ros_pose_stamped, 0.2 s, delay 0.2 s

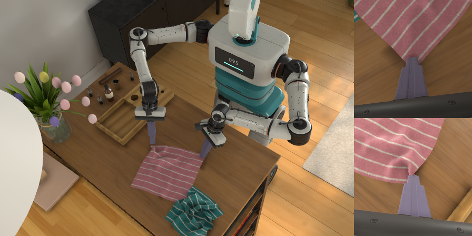R 571 -144 984, 34 22 -91, 54 -84 0, 0. L 482 75 956, 32 -13 -94, -37 -93 1, 0. Base. Camera 1119 608 2344, -42 -44 -80, -63 77 -9
right_pose: {position: {x: 0.5715, y: -0.1436, z: 0.9839}, orientation: {x: -0.938, y: -0.276, z: -0.201, w: 0.058}}
right_gripper: {position: 0.0000}
left_pose: {position: {x: 0.4820, y: 0.0752, z: 0.9564}, orientation: {x: 0.967, y: -0.186, z: 0.171, w: 0.036}}
left_gripper: {position: 0.0000}
base: {forward: 0.0000, left: 0.0000, turn_left: 0.000}

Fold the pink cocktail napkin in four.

right_pose: {position: {x: 0.5775, y: -0.1383, z: 0.9534}, orientation: {x: -0.940, y: -0.270, z: -0.199, w: 0.055}}
right_gripper: {position: 0.0002}
left_pose: {position: {x: 0.4808, y: 0.0759, z: 0.9536}, orientation: {x: 0.967, y: -0.186, z: 0.168, w: 0.036}}
left_gripper: {position: 0.0005}
